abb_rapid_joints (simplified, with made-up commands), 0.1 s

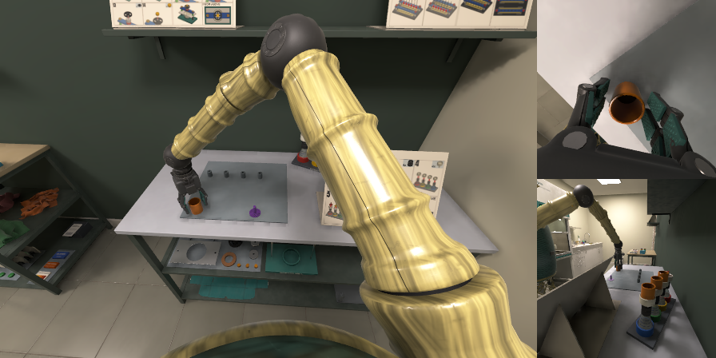R joints 122 -5 39 89 -42 -48 35, 737 152 49, 0 0 -100, 40 -92 0, 64. Torso joints 636. Base. Head -13 40. Camera 133 -19 644, 75 -17 -64, -22 -98 0
MoveAbsJ [122.3,-5.2,38.9,88.8,-42.0,-47.5,34.9], v10, fine, tool0;
g_MoveTo 63.6;
Set_torso [635.6];
Set_base [0.0,0.0,0.0];
Set_head [-12.8,40.1];

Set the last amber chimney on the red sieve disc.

MoveAbsJ [122.1,-5.3,38.6,88.9,-42.2,-47.0,35.0], v40, fine, tool0;
